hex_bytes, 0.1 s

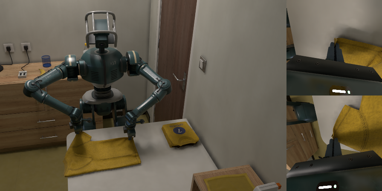R -400 1223 1547, -9 93 35, 38 36 -85, 2. L -51 1258 1540, -4 97 24, 24 24 -94, 3. Base. Camera 2077, 2 51 86, 100 -3 0

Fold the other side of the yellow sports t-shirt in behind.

7F47B881E849812803FFF7EB7B98138257FE804FA9800800800
